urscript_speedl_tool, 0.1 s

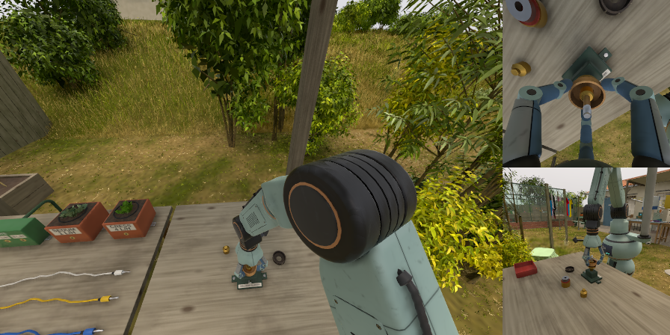R -8 678 305, 0 100 -1, 32 -1 -95, 50, tips 0 -32 146, 29 17 146, -29 17 146. Base. Camera 1576, 0 59 81, 100 0 0

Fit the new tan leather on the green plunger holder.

speedl(in_tool([-0.001, 0.000, 0.026, 0.00, 0.00, 0.00]), a=5)
rq_move(191)
set_thumb([0.000, 0.000, 0.000])
set_index([0.000, 0.000, 0.000])
set_middle([0.000, 0.000, 0.000])
set_base([0.000, 0.000, 0.00])
